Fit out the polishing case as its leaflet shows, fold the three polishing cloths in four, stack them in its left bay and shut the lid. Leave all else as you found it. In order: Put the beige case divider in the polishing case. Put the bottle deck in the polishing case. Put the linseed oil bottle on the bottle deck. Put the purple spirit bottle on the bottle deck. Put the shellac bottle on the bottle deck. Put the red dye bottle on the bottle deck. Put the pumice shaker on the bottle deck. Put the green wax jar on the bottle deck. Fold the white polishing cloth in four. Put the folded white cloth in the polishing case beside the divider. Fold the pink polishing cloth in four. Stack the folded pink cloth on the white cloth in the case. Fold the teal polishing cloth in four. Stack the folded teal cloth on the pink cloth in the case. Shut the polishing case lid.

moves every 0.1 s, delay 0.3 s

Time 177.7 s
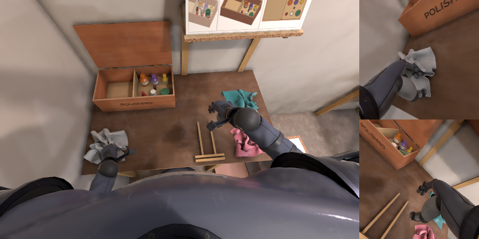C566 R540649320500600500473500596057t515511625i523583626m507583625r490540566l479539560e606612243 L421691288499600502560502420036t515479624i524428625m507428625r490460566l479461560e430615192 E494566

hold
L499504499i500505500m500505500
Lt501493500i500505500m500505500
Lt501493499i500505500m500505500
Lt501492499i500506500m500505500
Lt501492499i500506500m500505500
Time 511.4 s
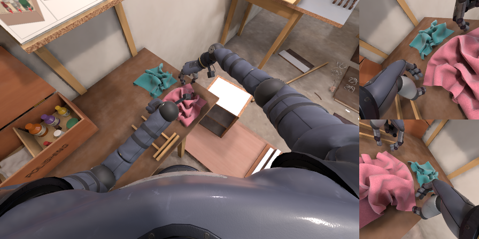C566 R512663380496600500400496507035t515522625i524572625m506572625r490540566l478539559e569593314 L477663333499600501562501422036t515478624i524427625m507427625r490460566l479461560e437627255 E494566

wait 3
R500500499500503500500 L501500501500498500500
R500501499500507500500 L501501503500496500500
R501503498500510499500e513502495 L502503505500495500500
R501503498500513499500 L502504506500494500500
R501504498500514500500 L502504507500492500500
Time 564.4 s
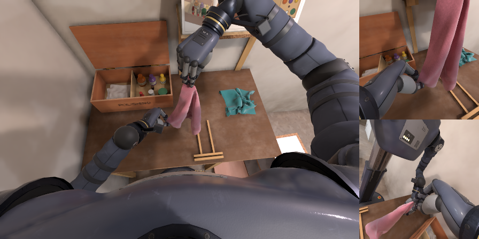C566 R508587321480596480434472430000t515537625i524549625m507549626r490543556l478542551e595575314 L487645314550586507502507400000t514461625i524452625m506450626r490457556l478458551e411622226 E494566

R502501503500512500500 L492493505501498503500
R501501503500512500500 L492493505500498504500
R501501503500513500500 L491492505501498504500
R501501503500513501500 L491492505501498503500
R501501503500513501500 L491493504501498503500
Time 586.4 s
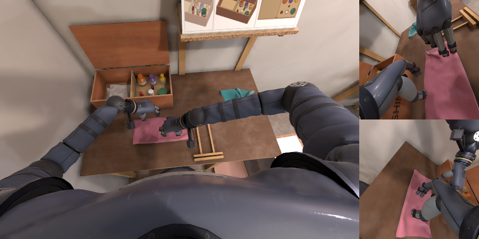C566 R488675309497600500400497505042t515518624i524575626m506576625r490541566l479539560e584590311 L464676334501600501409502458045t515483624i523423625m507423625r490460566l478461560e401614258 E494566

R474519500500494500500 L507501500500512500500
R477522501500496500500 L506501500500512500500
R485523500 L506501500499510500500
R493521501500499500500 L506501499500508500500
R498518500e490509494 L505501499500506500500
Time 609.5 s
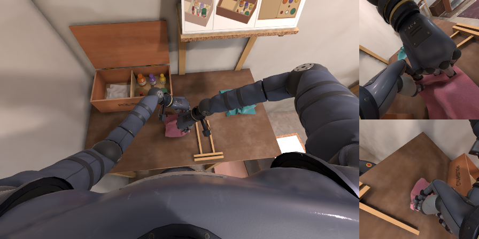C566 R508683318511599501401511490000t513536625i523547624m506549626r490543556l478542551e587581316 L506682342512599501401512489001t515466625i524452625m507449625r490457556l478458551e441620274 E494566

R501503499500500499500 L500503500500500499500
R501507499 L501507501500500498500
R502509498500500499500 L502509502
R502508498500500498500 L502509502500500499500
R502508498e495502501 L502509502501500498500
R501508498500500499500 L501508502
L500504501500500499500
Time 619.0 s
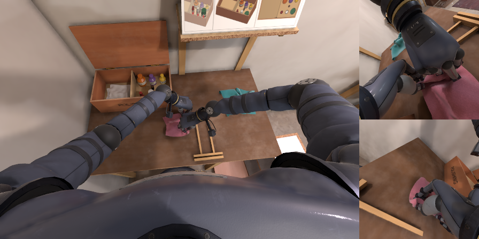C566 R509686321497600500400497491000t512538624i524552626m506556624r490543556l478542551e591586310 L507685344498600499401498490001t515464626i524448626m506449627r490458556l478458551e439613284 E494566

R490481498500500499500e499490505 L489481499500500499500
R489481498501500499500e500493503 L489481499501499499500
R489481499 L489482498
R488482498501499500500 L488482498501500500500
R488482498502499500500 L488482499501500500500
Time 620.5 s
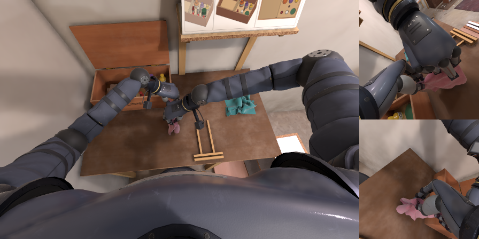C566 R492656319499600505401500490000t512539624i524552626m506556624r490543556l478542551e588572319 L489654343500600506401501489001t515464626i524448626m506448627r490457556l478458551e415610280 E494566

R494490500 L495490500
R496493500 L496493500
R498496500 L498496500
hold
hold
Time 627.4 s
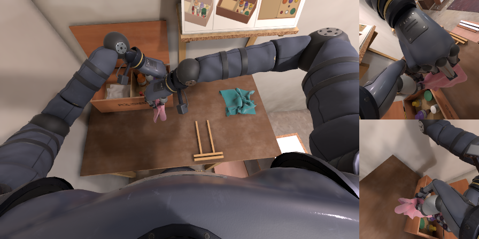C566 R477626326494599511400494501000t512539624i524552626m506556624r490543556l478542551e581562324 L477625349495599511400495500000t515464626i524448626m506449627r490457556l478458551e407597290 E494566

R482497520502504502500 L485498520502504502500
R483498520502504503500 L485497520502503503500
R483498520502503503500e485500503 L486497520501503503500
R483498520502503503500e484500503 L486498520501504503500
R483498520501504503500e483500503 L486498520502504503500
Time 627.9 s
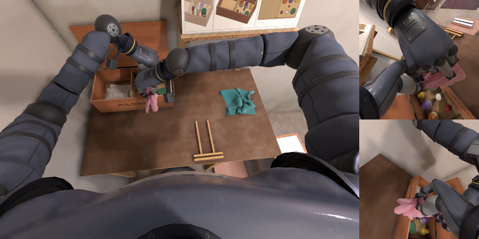C566 R467623337490599514401489507000t512539624i524552626m506556625r490543556l478542551e574563326 L468622360491599514401490506000t515464626i524448626m506449627r490457556l478458551e408591295 E494566

R484498519501504502500e484503502 L486498520502503502500
R485497518502503502500e487503501 L487498518502503502500
R487498515502502502500e488502501 L489498514501502502500
R490499511501502502500 L492498510501502502500
R494499507 L495499508
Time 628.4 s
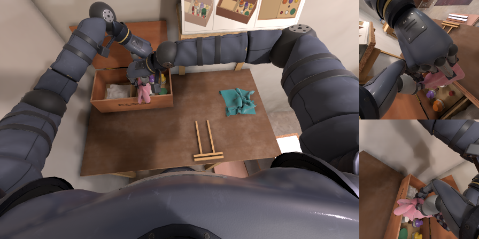C566 R458622348487598517402484513000t512539624i524552626m506556625r490543556l478542551e565564327 L461621371488598517402486512000t515464626i524448626m506449627r490457556l478458551e410585300 E494566

R497499503 L497499504
hold
R500500500
hold
hold
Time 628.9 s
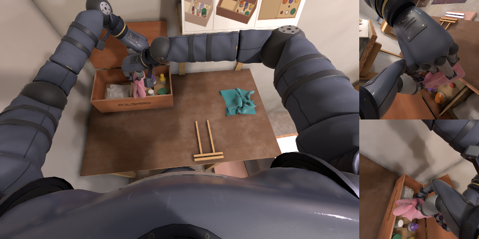C566 R454622352485597518403482515000t512539624i524552626m506556625r490543556l478542551e562564327 L457621375486597518402483514000t515464626i524448626m506449627r490457556l478458551e412583302 E494566

hold
hold
hold
hold
hold
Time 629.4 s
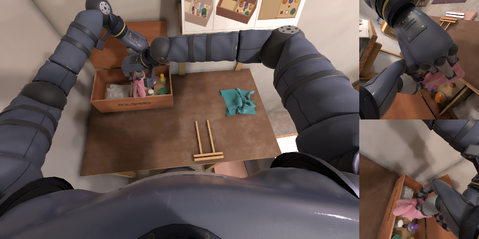C566 R454622352485597518403482515000t512539624i524552626m506556625r490543556l478542551e562564327 L457621375486597518402483514000t515464626i524448626m506449627r490457556l478458551e412583302 E494566

hold
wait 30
Le505505500
Le511511499
L501501500e516514499
Le517514499
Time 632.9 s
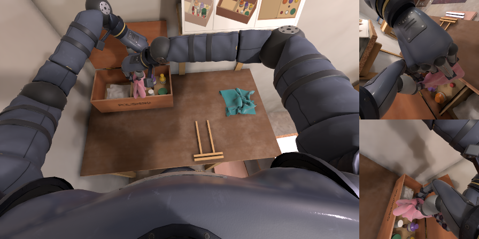C566 R454622352485597518403482515000t512539624i524552626m506556625r490543556l478542551e562564327 L457620375486597518402483514000t515464626i524448626m506449627r490457556l478458551e412583302 E494566

L501500500e518514499
Le519513499
hold
hold
hold
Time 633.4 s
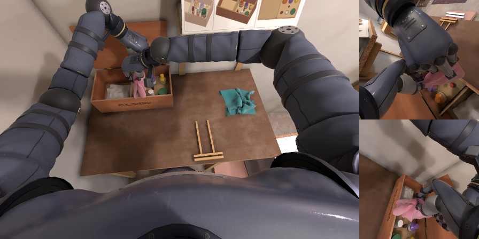C566 R454622352485597518403482515000t512539624i524552626m506556625r490543556l478542551e562564327 L457621375486597518402484514000t515464626i524448626m506449627r490457556l478458551e421591302 E494566

hold
Re500505499
Re502519495
Re502532491
Re501537488
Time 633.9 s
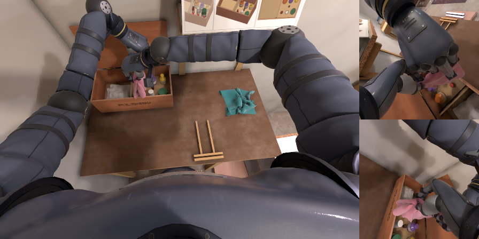C566 R454622352485597518403482515000t512539624i524552626m506556625r490543556l478542551e562565327 L457621375486597518402483514000t515464626i524448626m506449627r490457556l478458551e422591302 E494566

R500500500e498538486
Re495537484
Re492537482
Re489535480
Re487533479
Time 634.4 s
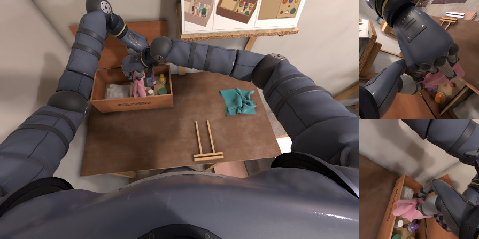C566 R454622352485597518403482515000t512539624i524552626m506556625r490543556l478542551e562583321 L457620375486597518402483514000t515464626i524448626m506449627r490457556l478458551e422591302 E494566

Re484531478
Re481530476
Re478527475
Re476524474
Re480518479
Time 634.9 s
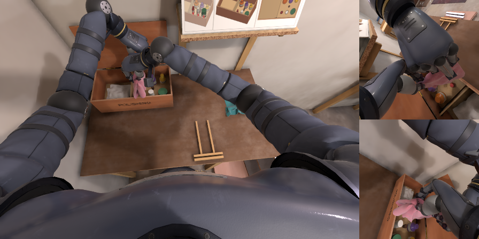C566 R454622352485597518403482515000t512539624i524552626m506556625r490543556l478542551e554601309 L457621375486597518402483514000t515464626i524448626m506449627r490457556l478458551e422591302 E494566

hold
hold
hold
hold
hold
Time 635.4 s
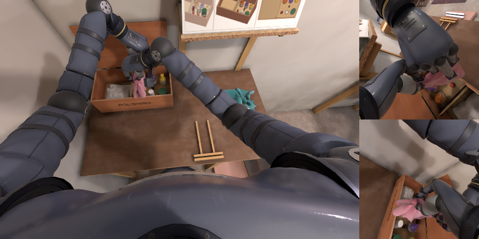C566 R454622352485597518403482515000t512539624i524552626m506556625r490543556l478542551e546608301 L457621375486597518402483514000t515464626i524448626m506449627r490457556l478458551e422591302 E494566

hold
hold
hold
R501500500
hold
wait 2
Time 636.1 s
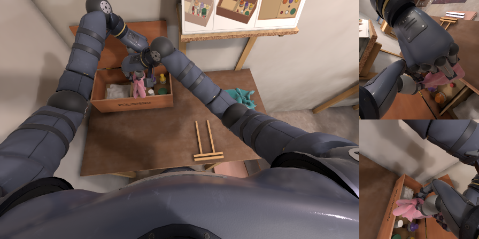C566 R454622352485597518403482515000t512539624i524552626m506556625r490543556l478542551e546608301 L457621375486597518402483514000t515464626i524448626m506449627r490457556l478458551e422591302 E494566

hold
hold
hold
hold
hold
hold
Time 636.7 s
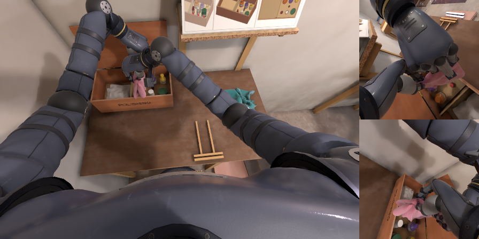C566 R454622352485597518403482515000t512539624i524552626m506556625r490543556l478542551e546608301 L457621375486597518402483514000t515464626i524448626m506449627r490457556l478458551e422591302 E494566

hold
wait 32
B501500502
B509500511
B522501527
R498501503 L497502502 B536501544
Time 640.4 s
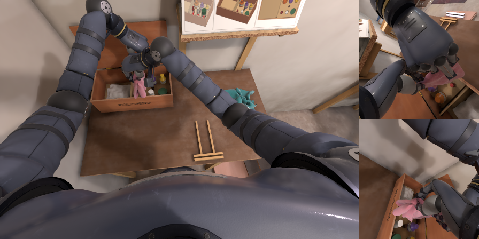C566 R454622352485597518403482515000t512539624i524552626m506556625r490543556l478542551e546608302 L457621375486597518402483514000t515464626i524448626m506449627r490457556l478458551e422591302 E494566

R496503505 B546502556
R496503505 B552503564
R497502502 B552503565
B548503558
B539502548
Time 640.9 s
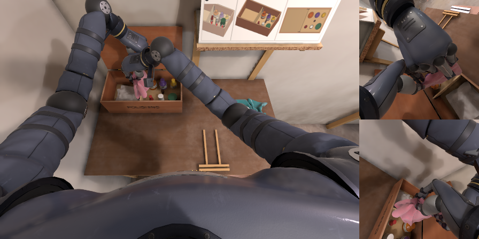C566 R454622352485597518403482515000t512539624i524552626m506556625r490543556l478542551e543608306 L457620375486597518402483514000t515464626i524448626m506449627r490457556l478458551e419591302 E494566

B527501533
R503498497 B512501514
L504497497
R504497496
hold
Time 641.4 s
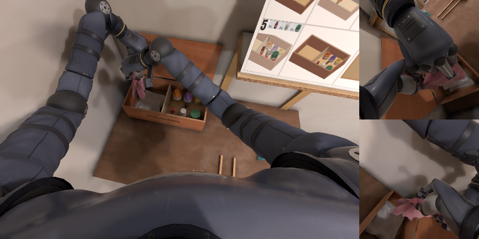C566 R454623352485597518403483515000t512539624i524552626m506556625r490543556l478542551e547608300 L457621375486597518402484514000t515464626i524448626m506449627r490457556l478458551e423591300 E494566

hold
hold
hold
hold
hold
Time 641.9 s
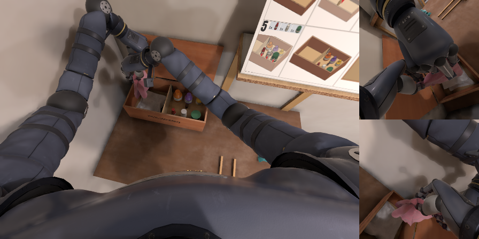C566 R454622352485597518403482515000t512539624i524552626m506556625r490543556l478542551e546608302 L457620375486597518402483514000t515464626i524448626m506449627r490457556l478458551e422591302 E494566

hold
B500500500
hold
hold
hold
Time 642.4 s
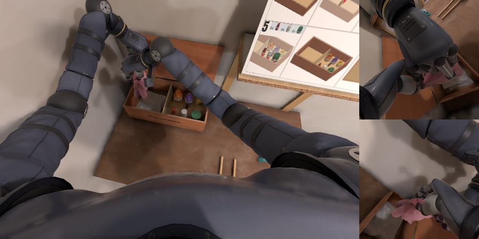C566 R454622352485597518403482515000t512539624i524552626m506556625r490543556l478542551e546608302 L457620375486597518402483514000t515464626i524448626m506449627r490457556l478458551e422591302 E494566

hold
hold
hold
hold
hold
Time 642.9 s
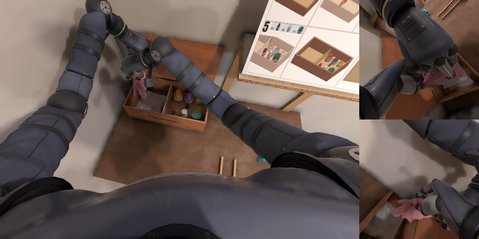C566 R454622352485597518403482515000t512539624i524552626m506556625r490543556l478542551e546608302 L457620375486597518402483514000t515464626i524448626m506449627r490457556l478458551e422591302 E494566

hold
hold
hold
hold
hold
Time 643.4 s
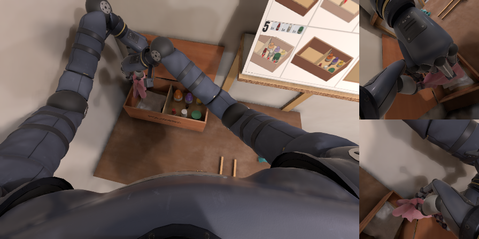C566 R454622352485597518403482515000t512539624i524552626m506556625r490543556l478542551e546608301 L457620375486597518402483514000t515464626i524448626m506449627r490457556l478458551e422591302 E494566

hold
hold
hold
hold
hold
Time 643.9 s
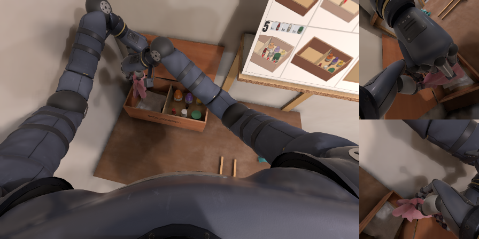C566 R454622352485597518403482515000t512539624i524552626m506556625r490543556l478542551e546608301 L457620375486597518402483514000t515464626i524448626m506449627r490457556l478458551e422591302 E494566

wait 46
R500502500 L500502500
R500509500e500509500 L500509500e500509500
R500517500e500518500 L500517500e500518500
R500523500e500523500 L500523500e500523500
R500526500e501523499 L500526501e500523499
R500526500e501523498 L500526500e500523499
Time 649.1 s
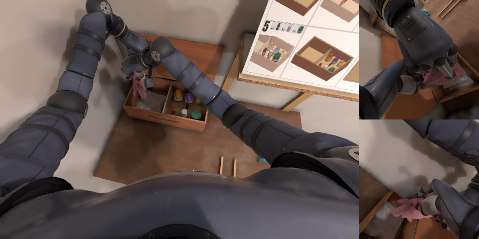C566 R454623352485597518403482515000t512539624i524552626m506556625r490543556l478542551e546609302 L457621375486597518402483514000t515464626i524448626m506449627r490457556l478458551e422593302 E494566

R501522499e500522499 L500522499e500522499
R500519499e500520500 L500519499e500521500
R500519500e500520501 L500520500e500520500
R500518500e500520501 L501519500e500520501
R500513500e499518502 L500513500e500518502
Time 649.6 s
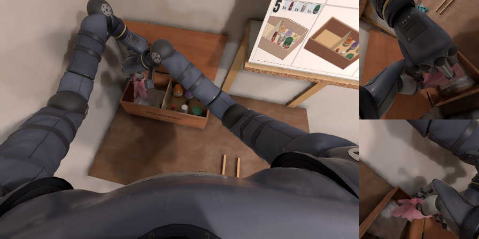C566 R454624352485597518403482515000t512539624i524552626m506556625r490543556l478542551e546610301 L457622375486597518402483514000t515464626i524448626m506449627r490457556l478458551e422593301 E494566

L500505500
hold
hold
hold
hold
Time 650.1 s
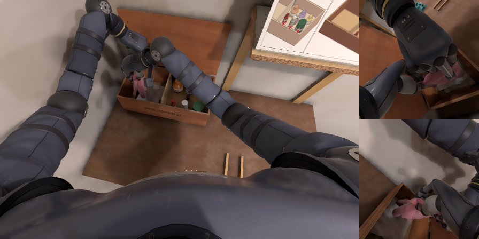C566 R454622352485597518403482515000t512539624i524552626m506556625r490543556l478542551e546608301 L457620375486597518402483514000t515464626i524448626m506449627r490457556l478458551e422591301 E494566

hold
R500501500
hold
hold
hold
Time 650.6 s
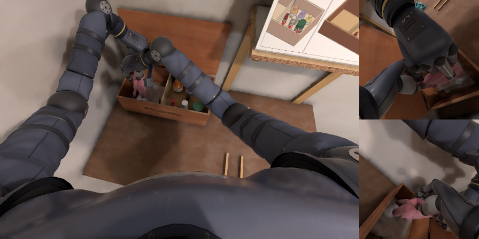C566 R454622352485597518403482515000t512539624i524552626m506556625r490543556l478542551e546608301 L457621375486597518402483514000t515464626i524448626m506449627r490457556l478458551e422591301 E494566

R498502501500500501500 L498502500500500501500
R495503501501500503500e503499502 L495504501501500503500
R491505501502500504500e506498504 L492506502502500504500
R489507502502499505500e502500501 L491508502502499505500
R488509502502499506500e498503496 L490510502502499506500
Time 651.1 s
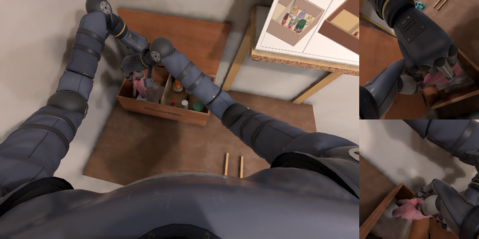C566 R453623353483597518403480515000t512539624i524552626m506556625r490543556l478542551e546608302 L456621375484597519403481514000t515464626i524448626m506449627r490457556l478458551e422591301 E494566

R489511501502499506500 L490512501502499506500
R490513501502500506500 L490514501501499506500
R491514501501500505500 L492516501501500505500
R494515501501499504500 L495517501501500504500
R497517500 L498518500
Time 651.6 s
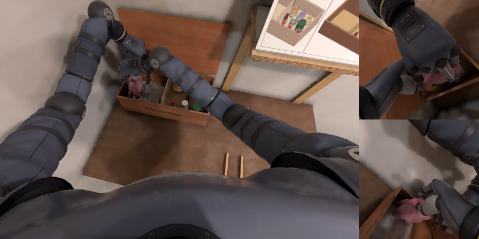C566 R447628354473594522405470513000t512539624i524552626m506556625r490543556l478542551e546609300 L451627376474594521405471512000t515464626i524448626m506449627r490457556l478458551e420592300 E494566

R500518499 L500518499
R502517499500501499500 L502518499500500499500
R505516498500501498500 L505517498500500497500
R507515498499501496500 L507515498500501496500
R508513498499501495500 L507513499499501495500
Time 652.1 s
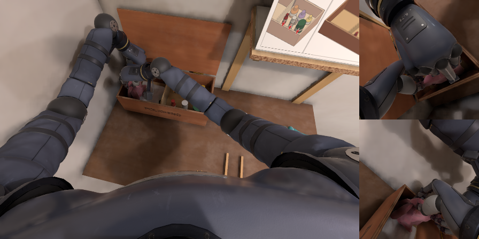C566 R445637354471593522406467513000t512539624i524552626m506556625r490543556l478542551e546611297 L449637376471593522406468512000t515464626i524448626m506449627r490457556l478458551e421595298 E494566

R506510499499501496500 L507511499499501495500
R505507499499500497500 L506508499
R504505499500500497500 L504505499500500498500
L502502499
hold
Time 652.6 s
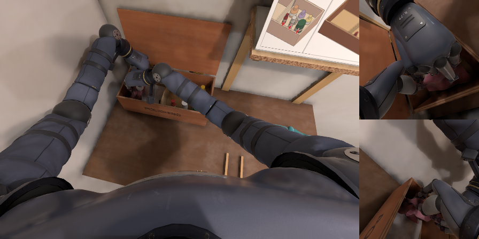C566 R449643353477595521404474514000t512539624i524552626m506556625r490543556l478542551e547612296 L453643376478595521404475513000t515464626i524448626m506449627r490457556l478458551e422597297 E494566

hold
L500500500
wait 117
L500499500
R499496500500500501500 L499496500500500501500
R497492500500499503500 L497491501500500502500
R496486501501499505500 L496486501501499504500
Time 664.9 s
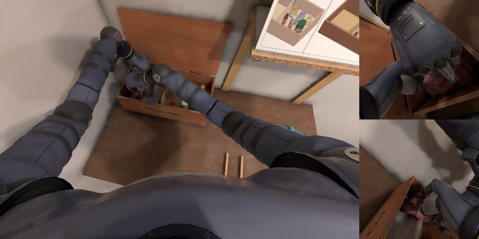C566 R449644353479595521404475514000t512539624i524552626m506556625r490543556l478542551e547612296 L454644376479596521404476513000t515464626i524448626m506449627r490457556l478458551e423598297 E494566

R495483501501499505500 L495483501501499506500
R494482501501499505500 L494482501501499506500
R493482501501499506500 L493481501501499506500
R492482502501499506500 L492481502501499506500
R492482502501499505500 L492482502501499505500
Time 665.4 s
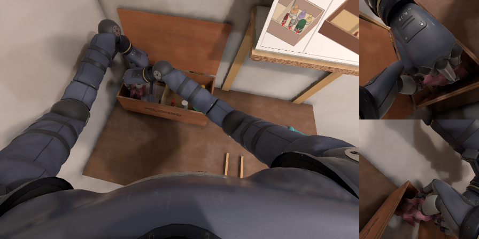C566 R447637353471593522406468512000t512539624i524552626m506556625r490543556l478542551e547612297 L451637376472593522406469512000t515464626i524448626m506449627r490457556l478458551e421596298 E494566

R493484501501499505500 L493484501501499504500
R494487501501500504500 L493486501501500504500
R495491501501500503500 L495490501500500503500
R497493501 L497493501
L498496500500499501500
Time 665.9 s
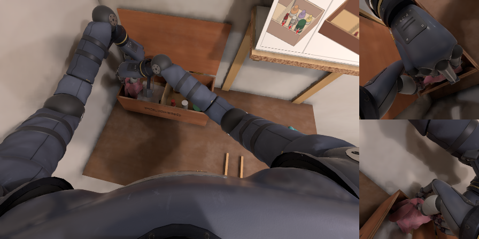C566 R442628354462590523409459510000t512539624i524552626m506556625r490543556l478542551e546611298 L447627377463590523409460510000t515464626i524448626m506449627r490457556l478458551e419592300 E494566

R499498500 L499498500
hold
hold
hold
hold
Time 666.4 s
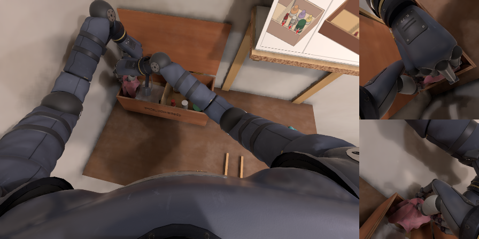C566 R441626355461589523410458510000t512539624i524552626m506556625r490543556l478542551e545610299 L445626377461589523409459509000t515464626i524448626m506449627r490457556l478458551e418591300 E494566

hold
hold
hold
hold
hold
